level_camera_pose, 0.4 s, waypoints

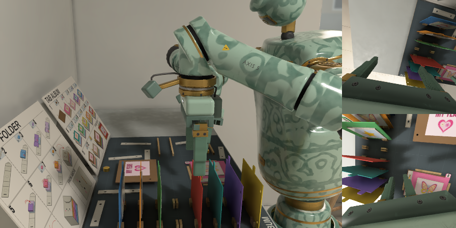R 88 354 920, -16 95 -26, -43 17 89, 24. L 45 246 599, 0 100 1, -6 -1 100, 110. Base. Camera 1266, 0 26 96, 100 0 0
R522589480484595474457517589024 L511561400500600501494499600110 B500500500

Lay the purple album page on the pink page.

R522586476480583447427523564024
